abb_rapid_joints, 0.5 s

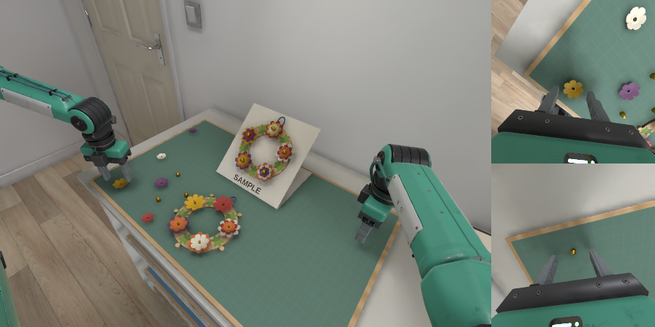R joints 83 32 -92 64 -93 82 -60, 743 -262 50, 0 0 -100, -100 -4 0, 64. L joints 91 78 -110 135 77 -77 -81, 379 344 48, 0 0 -100, 65 -76 0, 56. Torso joints 611. Base. Camera 266 -315 574, 53 54 -65, 72 -70 1
T_ROB_R: MoveAbsJ [83.2,31.6,-91.7,63.7,-93.0,82.4,-59.7], vmax, fine, tool0;
T_ROB_R: g_MoveTo 64.1;
T_ROB_L: MoveAbsJ [91.3,78.3,-109.7,135.2,76.6,-77.2,-81.4], vmax, fine, tool0;
T_ROB_L: g_MoveTo 56.0;
Set_torso [610.6];
Set_base [0.0,0.0,0.0];

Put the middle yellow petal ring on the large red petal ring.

T_ROB_L: MoveAbsJ [89.6,77.2,-110.3,134.5,74.9,-75.7,-80.5], vmax, fine, tool0;
T_ROB_L: g_MoveTo 52.0;
